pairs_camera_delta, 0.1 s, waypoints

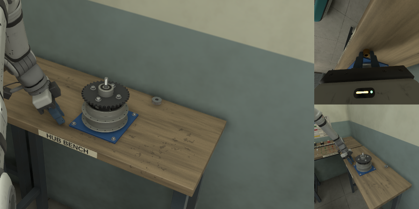R -292 38 1159, 32 69 65, -26 -59 76, 20. Camera 1581, 11 -80 -59

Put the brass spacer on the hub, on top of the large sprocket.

position x=+0 y=-3 z=-2 rotation rx=+0.0 ry=+0.3 rz=+0.6 grip=-5
